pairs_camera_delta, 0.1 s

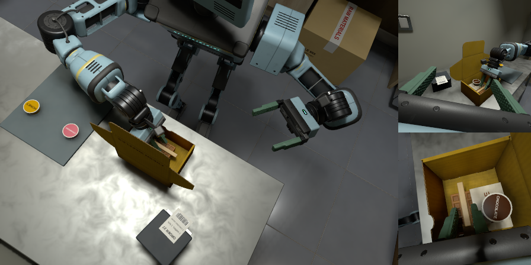R -126 39 949, 30 59 75, -50 77 -40, 26. L 178 -10 768, -94 29 -17, -33 -79 52, 109. Base. Camera 1752, 13 -39 -91

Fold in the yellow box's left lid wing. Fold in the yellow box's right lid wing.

R: position x=+3 y=-15 z=-34 rotation rx=-0.2 ry=+0.0 rz=+0.0 | L: position x=-19 y=+13 z=-3 rotation rx=-0.1 ry=+7.3 rz=+1.5 grip=-36 | base forward=+0 left=+0 turn_left=+0.0
